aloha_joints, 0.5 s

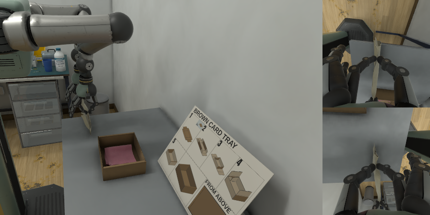R joints 97 13 -115 128 -67 -7 20, 323 -46 133, -2 0 -100, -100 -2 2, 0, tips 0 -10 145, 23 78 145, 0 6 147, -23 78 145. L joints 94 33 -116 136 -70 -14 11, 318 143 125, -1 0 -100, 100 2 -1, 0, tips 0 11 145, 23 -77 145, 0 -6 147, -23 -78 145. Torso joints 792. Base. Camera 222 -1063 670, 39 80 -45, 91 -40 8
[1.639, 0.570, -2.032, 2.380, -1.229, -0.251, 0.196, 0.00, 0.000, 0.011, 0.145, 0.023, -0.077, 0.145, 0.000, -0.006, 0.147, -0.023, -0.078, 0.145, 1.698, 0.233, -2.010, 2.229, -1.163, -0.126, 0.348, 0.00, 0.000, -0.010, 0.145, 0.023, 0.078, 0.145, 0.000, 0.006, 0.147, -0.023, 0.078, 0.145, 0.792, 0.000, 0.000, 0.000]

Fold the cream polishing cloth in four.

[1.634, 0.545, -2.050, 2.399, -1.222, -0.274, 0.222, 0.00, 0.000, 0.003, 0.142, 0.023, -0.078, 0.145, 0.000, 0.006, 0.142, -0.023, -0.078, 0.145, 1.684, 0.224, -2.016, 2.259, -1.166, -0.155, 0.398, 0.00, 0.000, -0.003, 0.142, 0.023, 0.078, 0.145, 0.000, -0.006, 0.141, -0.023, 0.078, 0.145, 0.792, 0.000, 0.000, 0.000]
